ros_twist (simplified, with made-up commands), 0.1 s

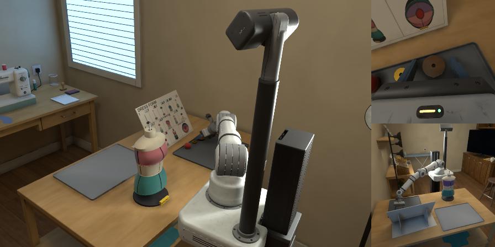R 548 -704 20, 69 -20 -69, -28 -96 0, 74. Base. Camera -305 964 977, 46 -78 -42, -86 -52 4

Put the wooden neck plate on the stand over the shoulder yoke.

twist: {linear: {x: 0.000, y: 0.002, z: -0.004}, angular: {x: -0.05, y: -0.06, z: 0.00}}
gripper: {position: 0.069}
cmd_vel: {linear: {x: 0.000, y: 0.000}, angular: {z: 0.00}}
